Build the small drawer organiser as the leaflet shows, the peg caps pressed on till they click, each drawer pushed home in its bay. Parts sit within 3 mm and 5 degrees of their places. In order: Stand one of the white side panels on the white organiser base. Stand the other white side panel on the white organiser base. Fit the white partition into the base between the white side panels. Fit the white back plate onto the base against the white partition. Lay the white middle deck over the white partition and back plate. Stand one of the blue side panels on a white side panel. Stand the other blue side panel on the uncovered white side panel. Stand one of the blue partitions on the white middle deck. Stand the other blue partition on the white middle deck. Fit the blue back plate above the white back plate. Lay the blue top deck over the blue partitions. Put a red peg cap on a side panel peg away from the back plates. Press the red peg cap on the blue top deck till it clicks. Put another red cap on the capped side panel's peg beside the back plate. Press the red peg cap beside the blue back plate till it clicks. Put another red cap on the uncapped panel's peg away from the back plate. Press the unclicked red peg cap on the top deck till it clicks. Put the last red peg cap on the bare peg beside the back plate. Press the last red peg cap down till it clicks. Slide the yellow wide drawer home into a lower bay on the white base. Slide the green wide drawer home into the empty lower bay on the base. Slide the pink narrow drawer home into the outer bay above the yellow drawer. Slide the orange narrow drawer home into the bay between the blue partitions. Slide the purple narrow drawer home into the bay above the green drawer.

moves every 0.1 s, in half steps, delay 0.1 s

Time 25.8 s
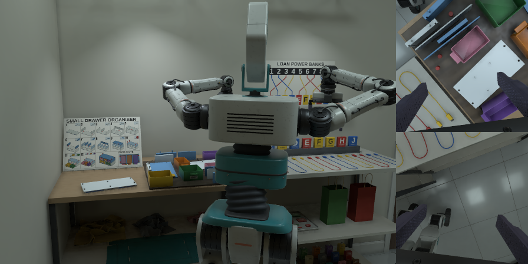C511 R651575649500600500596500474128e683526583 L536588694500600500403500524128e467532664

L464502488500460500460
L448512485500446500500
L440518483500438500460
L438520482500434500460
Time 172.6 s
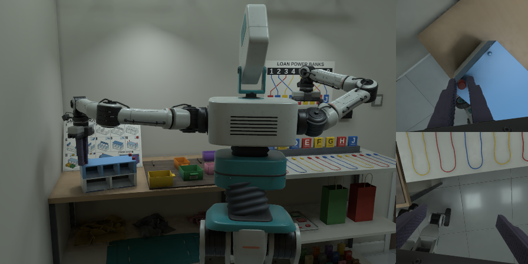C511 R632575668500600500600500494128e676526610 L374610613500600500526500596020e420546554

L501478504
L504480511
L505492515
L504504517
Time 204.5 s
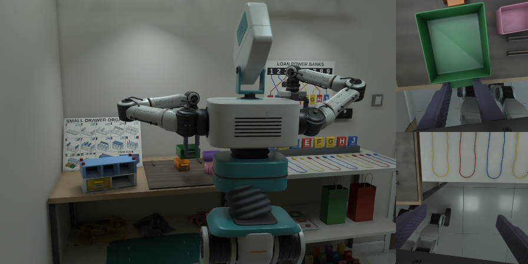C511 R616575671500600500600500509128e668526620 L490603643500600501596500528039e424547608

L417482469
L405492465502498502500
L404492463502498502500
L405490457502500502500
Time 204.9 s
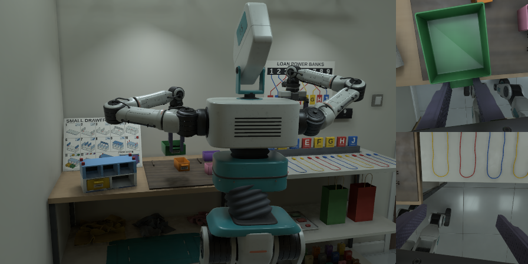C511 R616575671500600500600500509128e668526620 L470600636500600503596499529039e415549586

L409490449502500502500
L414490442502500502500
L420490437503500503500
L425490430
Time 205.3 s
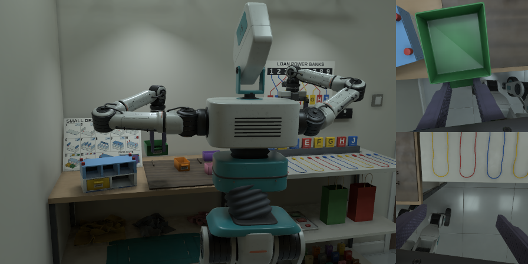C511 R616575671500600500600500509128e668526620 L451597624499600505596499529039e413553560

L429490423502498502500e523526386
L436492418e529524386
L442492418502500500500e543508389
L448492421e549490396
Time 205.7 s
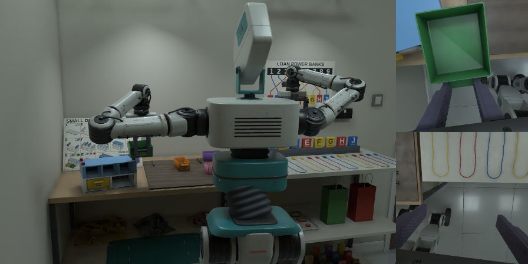C511 R616575671500600500600500509128e668526620 L437595606499600507596499529039e419557534

L454498431502498502500e553482405
L464524447e554476420
L475552464e549478435
L485574476e536494457
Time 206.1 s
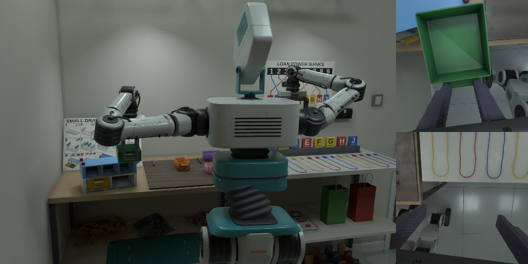C511 R616575671500600500600500509128e668526620 L429601594498600508595499530039e431552516

L491584486e527504469
Re500506500 L493584492e519506480
L497582495e511504486
Re502500500 L498580498e506502493
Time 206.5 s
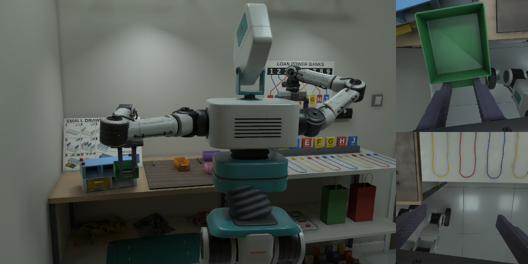C511 R616575671500600500600500509128e668526621 L427619592498600507595500530039e435553512

L500576498e500504498
Re500496498 L500560502
L500542500
L500522500
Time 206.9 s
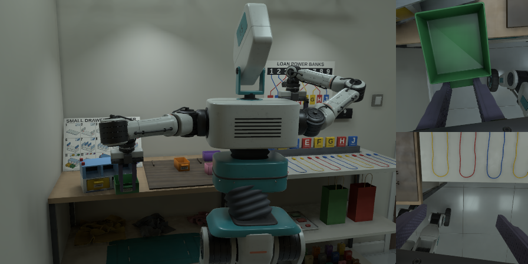C511 R616575671500600500600500509128e668526620 L427633592498600507595500530039e434553513

L500508500502500500500
hold
L500498500
hold
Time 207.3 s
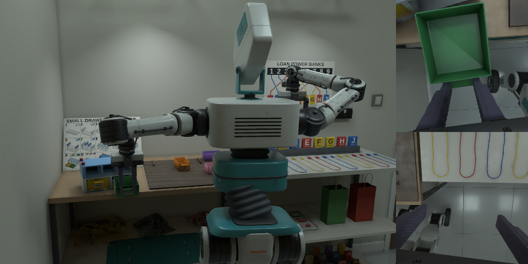C511 R616575671500600500600500509128e668526620 L427634592498600508595500530039e434553513

L497500505
L494500509e492508507
L494502511
L495502513502500502500
L495502513
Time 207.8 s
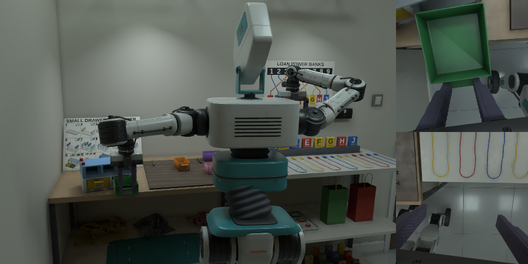C511 R616575671500600500600500509128e668526620 L426634594498600508595500530039e432554515

L495504511
L496504509
L496502509
L493500505
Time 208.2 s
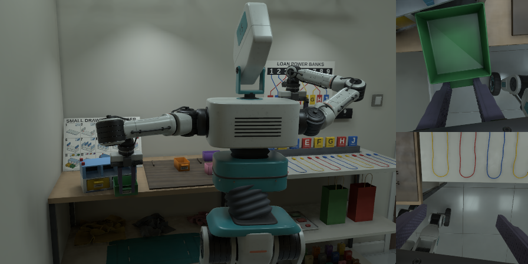C511 R616575671500600500600500509128e668526620 L425635596497600508595500530039e430554517

L492500500500498500500
L499500504500494500500
L508500510500488500500
L507498514500488500500
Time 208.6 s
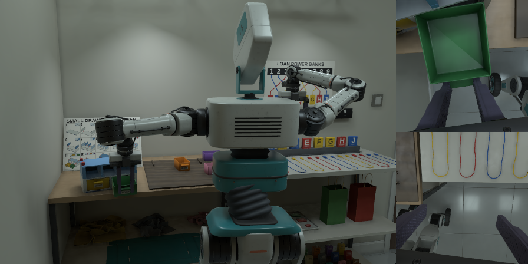C511 R616575671500600500600500509128e668526620 L424635597497600508595500532039e430554517

L503496513498492500500
hold
hold
hold
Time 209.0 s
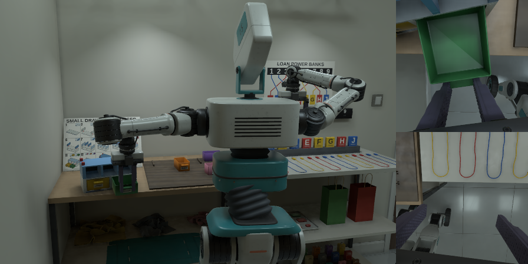C511 R616575671500600500600500509128e668526620 L425635599496600507593501538039e427554520

L499496512498498498500
L495492523495496497500
L488490536490496498500e465510558
L485490548492496498500
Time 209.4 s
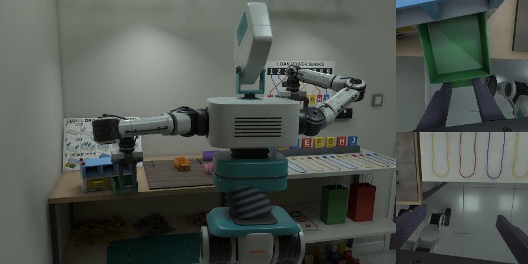C511 R616575671500600500600500509128e668526620 L424634602498600504592500540039e423555527

L477492560496498499500
L471496565
L472498563
L476500552
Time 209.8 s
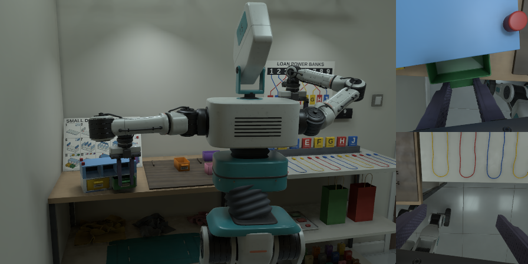C511 R616575671500600500600500509128e668526620 L419632616499600500591501541039e416555542

L484500535
L489500522502500500500
hold
hold
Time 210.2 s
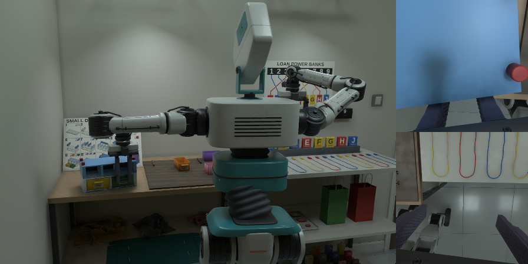C511 R616575671500600500600500509128e668526620 L416633623499600501591500541039e415555548

L500498502
hold
L500500502500500500513
hold
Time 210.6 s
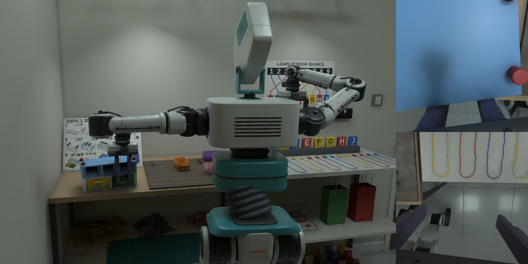C511 R616575671500600500600500509128e668526620 L416632623499600501591500541039e415555548

hold
hold
hold
hold
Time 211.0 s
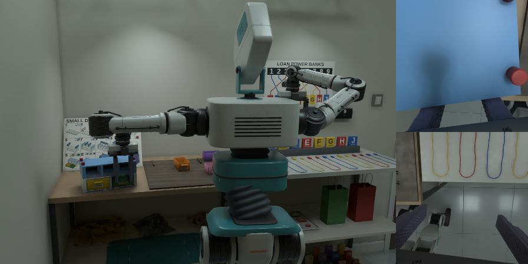C511 R616575671500600500600500509128e668526620 L416632623499600501591500541052e415555548

L500498498
L505490489
L510480482500500500504
L517474489500498500500
L526472502500492500500
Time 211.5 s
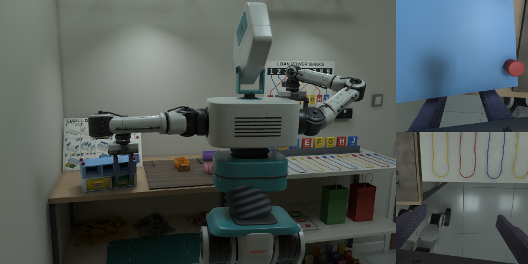C511 R616575671500600500600500509128e668526620 L417629620499600501591501541053e415555545

L551480519498484500500
L577490531498476500500
L590494538500470500500
L596496539500468498500
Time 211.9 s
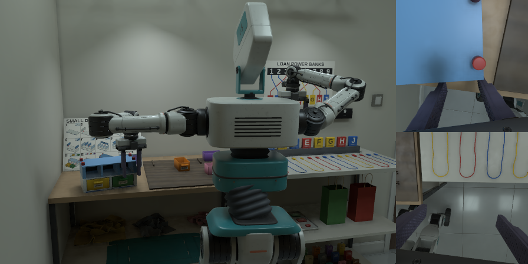C511 R616575671500600500600500509128e668526620 L430626625499600501584501554056e413554554

L597496542500468498500
L595496541500470498500
L595496541500470498500
Re500502500 L595496541500468500500e509494600
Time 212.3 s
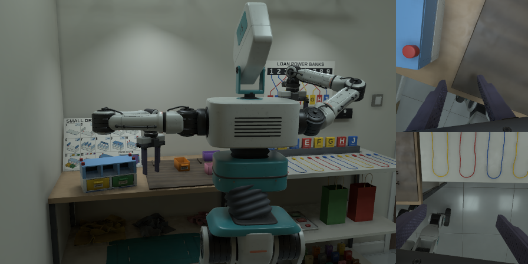C511 R616575671500600500600500509128e668526620 L451625634499600500570500572056e412554573

L593496545500468500500e516490606
L592494547500468498500e526488604
L594496547500468498500e533494603
L592496549500468498500e540496599
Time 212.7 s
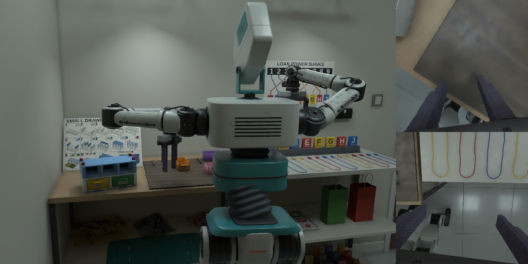C511 R616575671500600500600500509128e668526621 L472624644499600500551501586056e418552596

L592496549500468498500
L591496551500468498500
L591496553500468498500
L588496554502468498500
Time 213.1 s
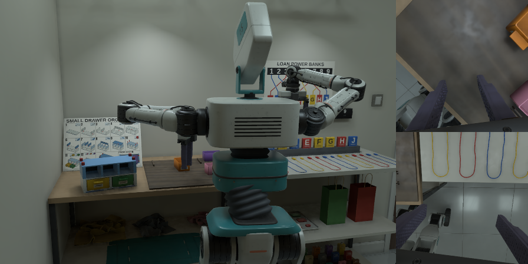C511 R616575671500600500600500509128e668526621 L492623655499600499529501596056e431552617

L588496556502470500500
L586496558502470500500e576494566
L586496558502470498500e579494558
L585496560502470498500e581494550
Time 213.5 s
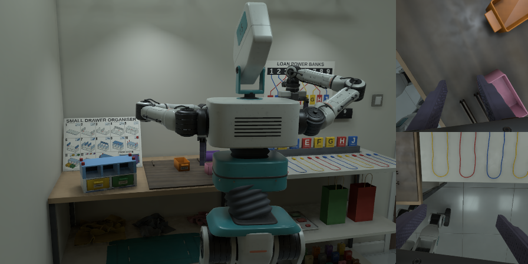C511 R616575671500600500600500509128e669526621 L512622667499600500505500600056e449551632

L585496560500468498500
L585494562500468498500
L583496559502470498500
L576500554502474500500
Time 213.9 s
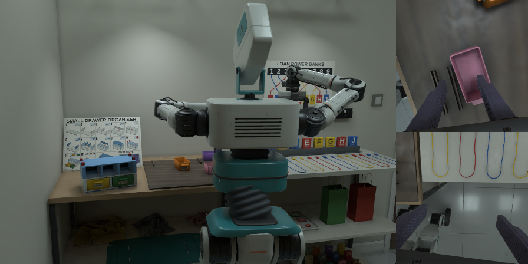C511 R616575671500600500600500509128e668526621 L530621680500600499482501598056e469551641

L553510538502482500500
L530518523502488498500
L510514510
L501504504
